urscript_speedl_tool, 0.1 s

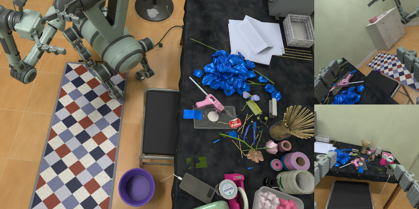R -240 595 473, 98 8 -20, -20 -3 -98, 116. L 226 698 856, -61 7 -79, -74 32 60, 116. Camera 1703, 5 93 37, 100 -5 0

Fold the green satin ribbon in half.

speedl(in_tool([-0.081, 0.073, 0.182, -0.33, -0.14, 0.08]), a=5) # right
rq_move(0) # right
speedl(in_tool([0.000, 0.000, 0.000, 0.00, 0.00, 0.00]), a=5) # left
rq_move(0) # left
